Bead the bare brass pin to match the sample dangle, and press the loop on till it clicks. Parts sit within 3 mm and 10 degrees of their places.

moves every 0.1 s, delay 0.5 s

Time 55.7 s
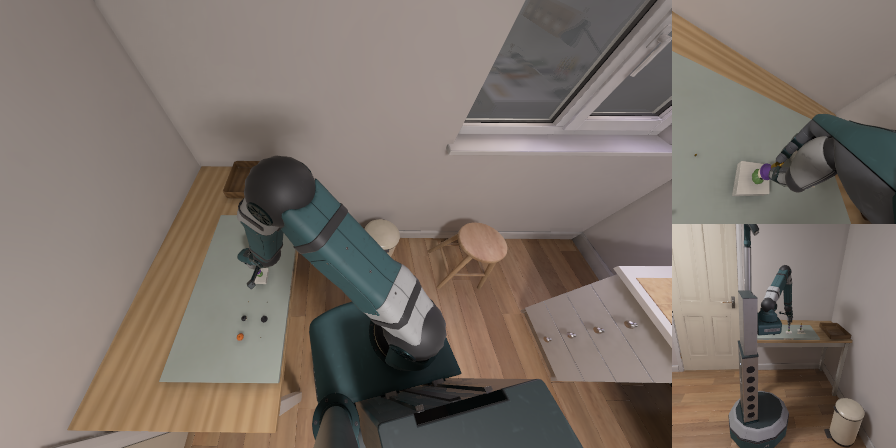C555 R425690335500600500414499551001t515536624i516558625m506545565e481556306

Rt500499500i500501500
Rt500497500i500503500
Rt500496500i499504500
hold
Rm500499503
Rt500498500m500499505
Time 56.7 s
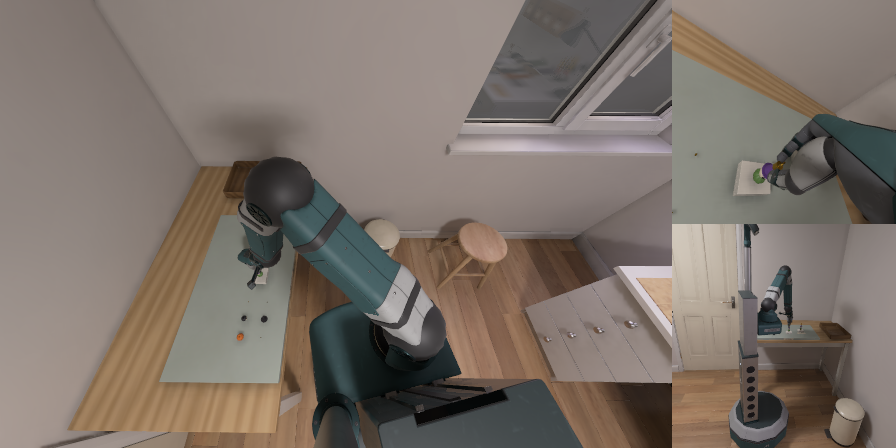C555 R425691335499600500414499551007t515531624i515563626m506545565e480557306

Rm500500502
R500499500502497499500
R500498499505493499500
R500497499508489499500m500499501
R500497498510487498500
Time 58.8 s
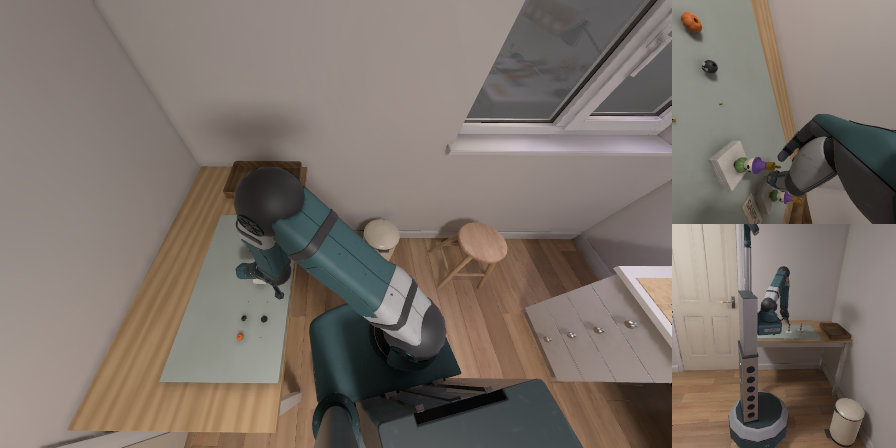C555 R425689334486581557401494484009t515530624i515564625m507543574e476559303

hold
Rt500505500i500496500
hold
Rt500505500i500496500
Rt500505500i500496500
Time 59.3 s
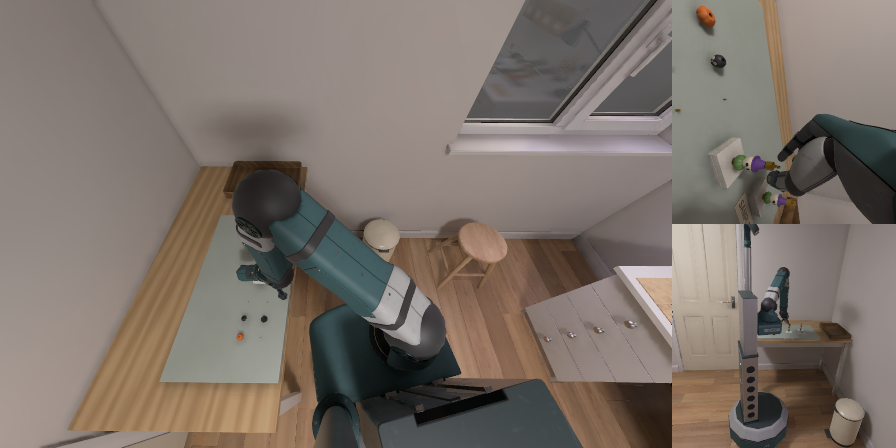C555 R425689334484578560402494481009t515530624i515564625m507543574e476560303

Rt500505500i500496500
Rt500505500i500496500
Rt500505500i501496500
Rt500505500i501495500
Rt500504499i500497499
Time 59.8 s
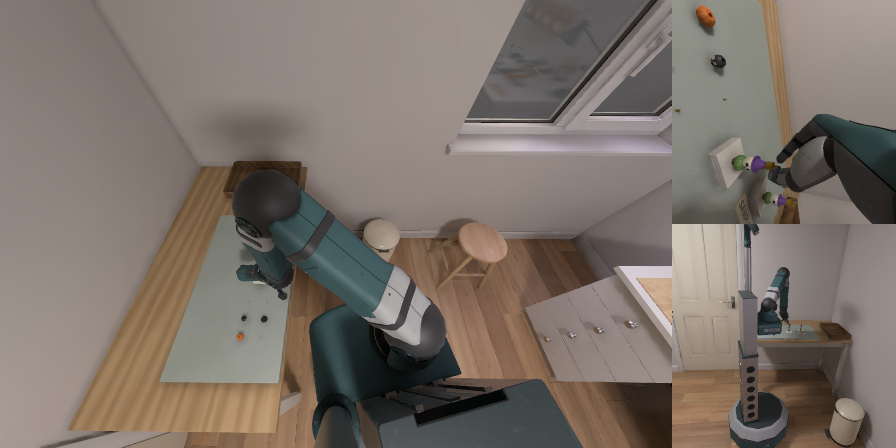C555 R425689334484578560402494481001t515536625i516559625m507543574e476560303

Rt501508497i501493497m500500498
Rt502512495i502489495m500500497
Rm500500497
Rt501511496i502489496m500500497
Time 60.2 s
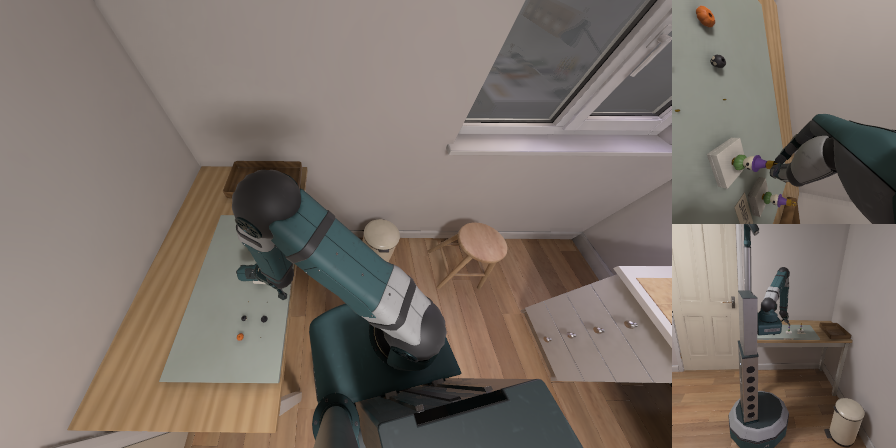C555 R425689334484578560402494481000t515540625i516557626m507543574e476560303

R500502500m500500497
R500504500m500500497
R501506500m500500497
R501507500
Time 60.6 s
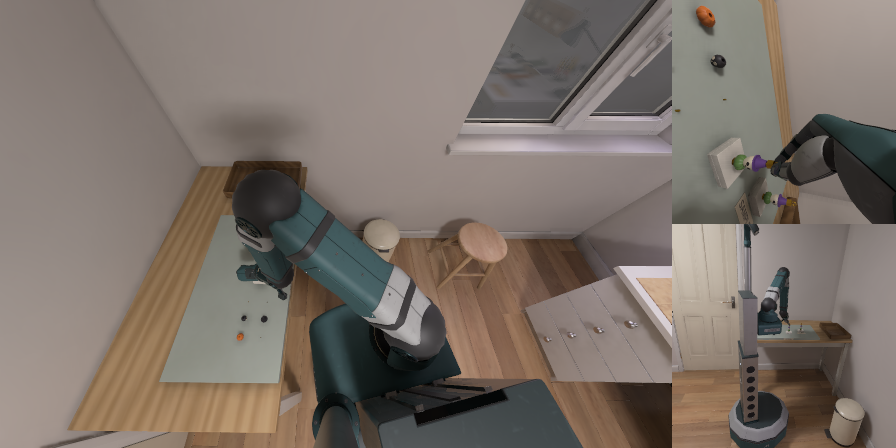C555 R425689334484578560402494481000t515542624i516555625m507543571e476560303

R501509500t503511496m500500497
R500510500
Rt503511496m500500497
hold
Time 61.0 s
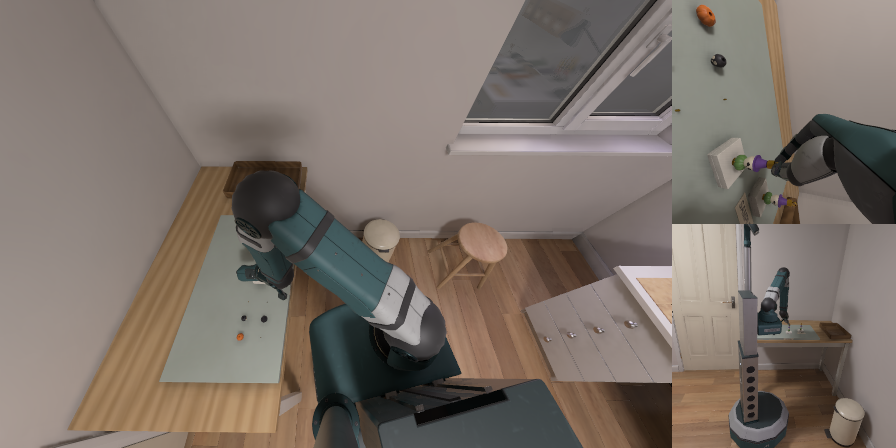C555 R424689334483578561402494481000t514542624i516555625m507544568e475561304

R501509500499500498500
Rm500501499
hold
hold
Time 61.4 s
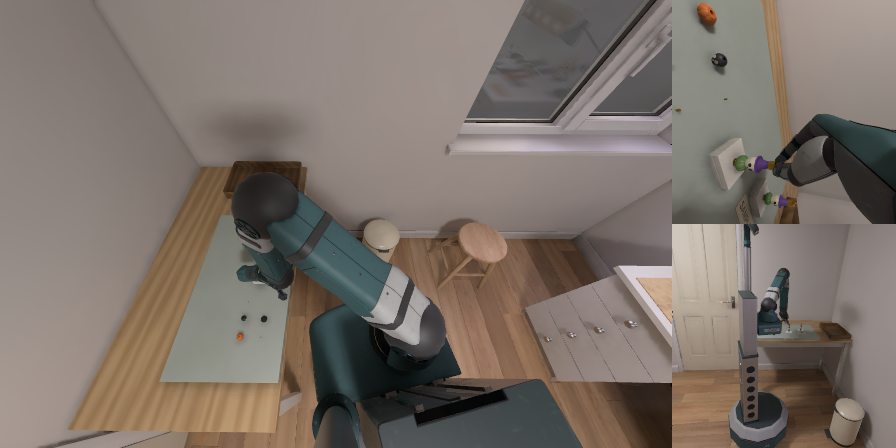C555 R424690335483577561402493481000t512543624i516555625m507544564e474562304

R501505500
R501502500
R501499501
R501496500
R500495500
R500496500
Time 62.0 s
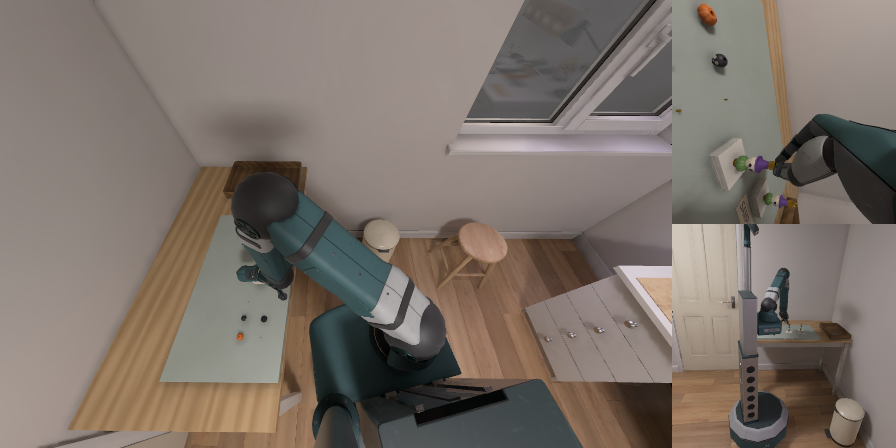C555 R424690334483578560402493481000t513543624i516556625m507545563e474561304

hold
hold
hold
hold
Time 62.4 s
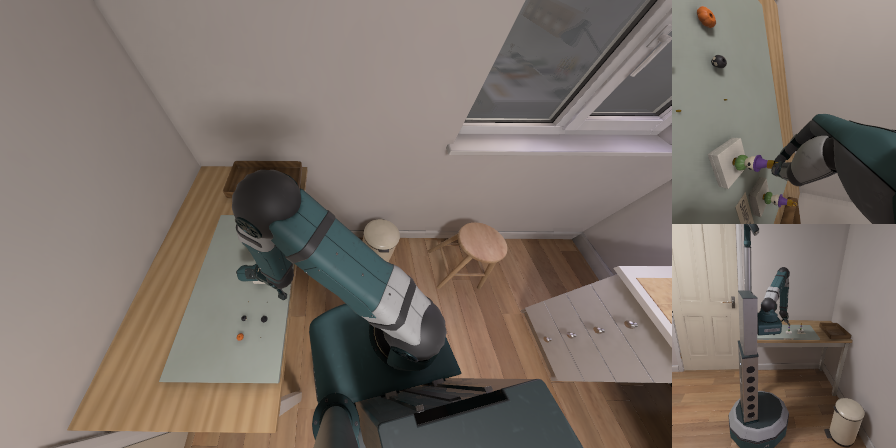C555 R425688334484578560402494481000t515543624i517555625m507545563e476560303

Rt500511496
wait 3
R501501500
R501503500
R500503500
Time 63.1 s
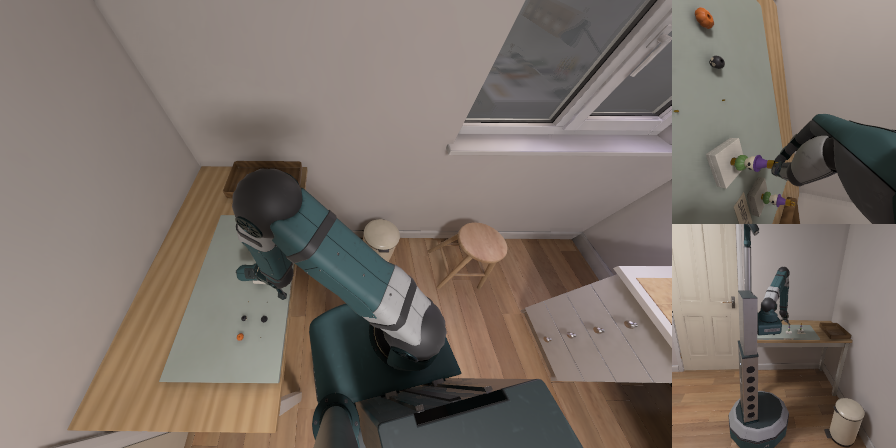C555 R425688334484578560402494481000t514543624i517555625m507545563e476559303

R500503501
hold
hold
hold
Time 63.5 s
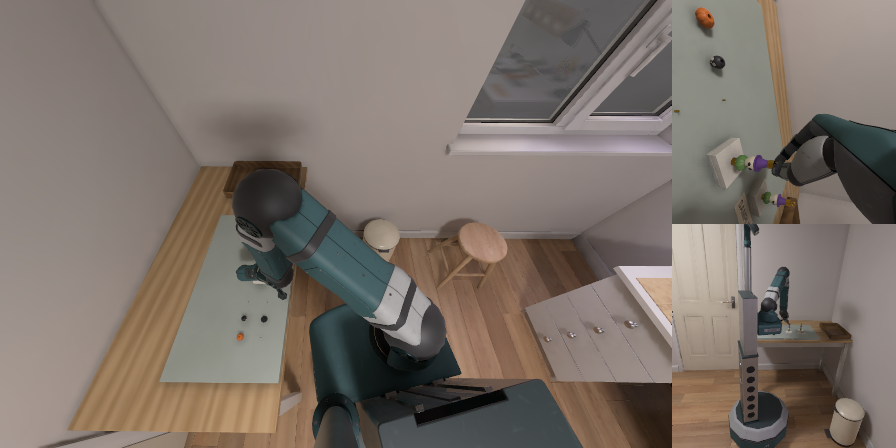C555 R425689334484578560402494481000t514543624i517555625m507545563e476560303

R500501500t500505498i501494498
Rt501500500i500499500
Rt500498500i500502500
R501499500t500496500i500504500
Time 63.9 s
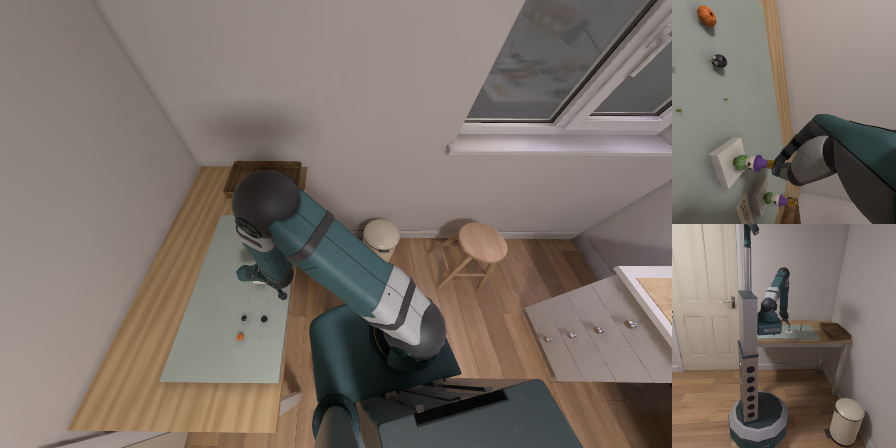C555 R425689334484578560402494481000t514542624i516556625m507545563e475561304

R501494500t500487500i499511500m500500502
R500486500t501475500i499525499m500497504
R502477499499501500500t501480500i499517500m500499507
R506472497497503501500i500508500m499500506
R512473494493505501500m499501506
R517476492490508500500i500499500m500500504
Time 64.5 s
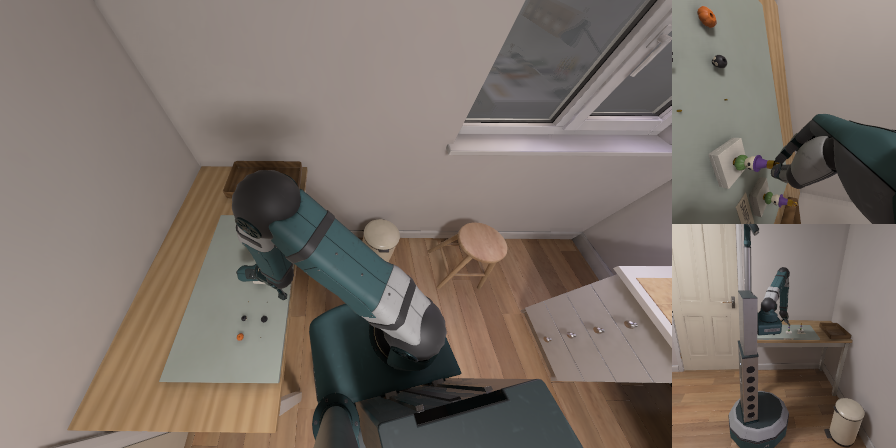C555 R425688334484578560402494481001t514537624i516561625m507545563e476560303

R519478491489509501500m500500503
R519479491489509501500
R518480492490508500500
R516482493491508500500
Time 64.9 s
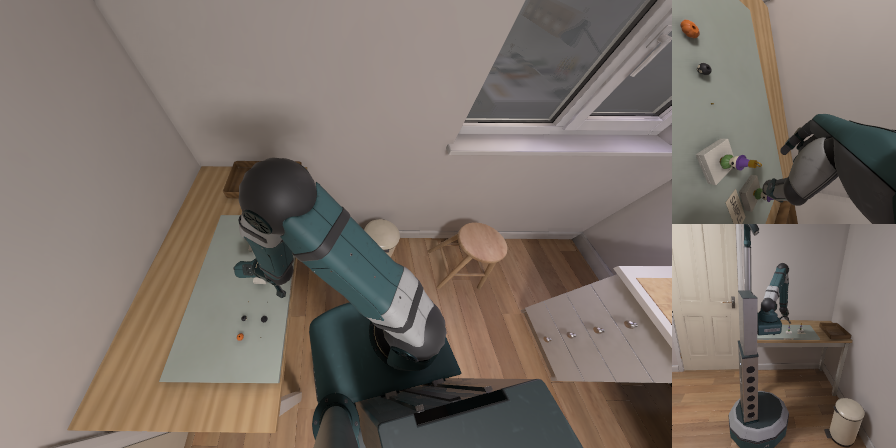C555 R427679333485580558401493484028t515517624i515577625m506543570e481553301

R513486494493507501500
R509490496495505500500
R504494498
hold
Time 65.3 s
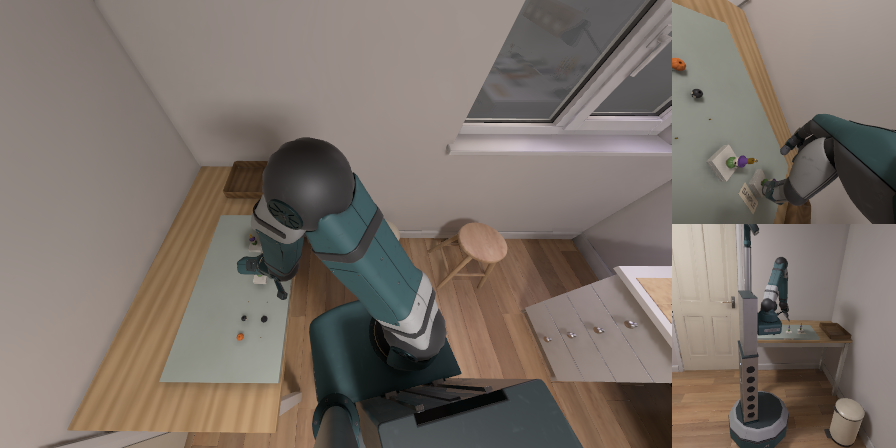C555 R435670328491588546400490498029t515516624i515577625m506543574e493542295

R500500500500500500500
hold
hold
hold
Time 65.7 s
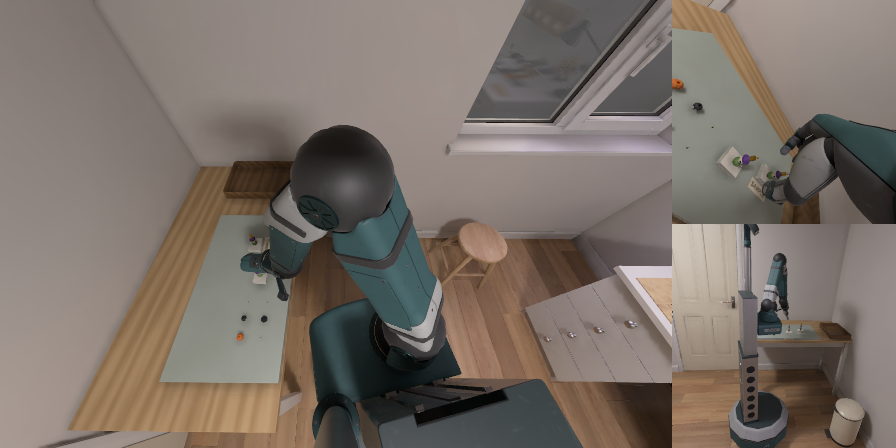C555 R440664326494592538401490508029t515516624i515577625m506543574e501536291

hold
hold
hold
hold
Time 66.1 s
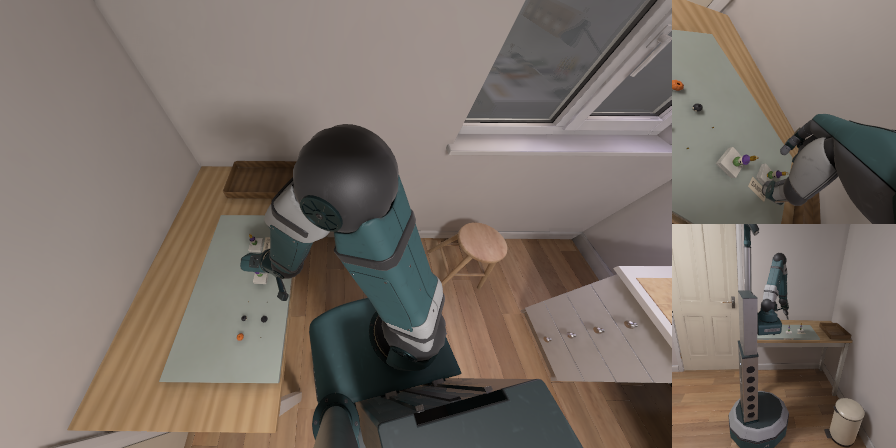C555 R440664326494592538401490508029t515516624i515577625m506543574e502536291

hold
hold
hold
hold
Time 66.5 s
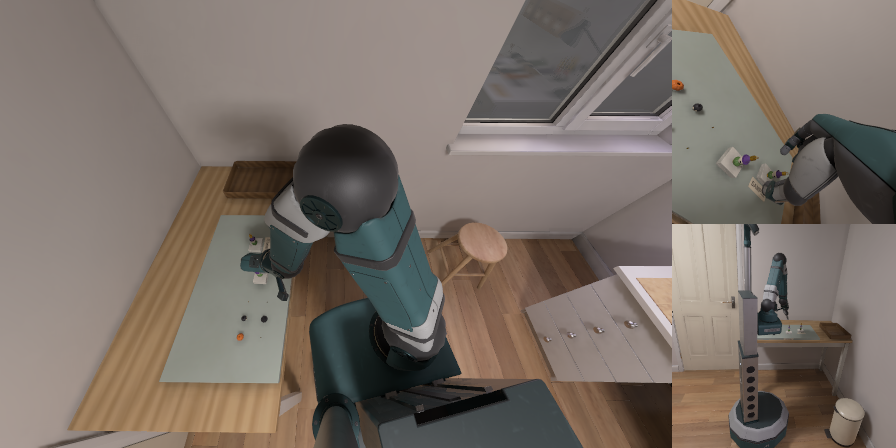C555 R440664326494592538401490508029t515516624i515577625m506543574e502536291

done
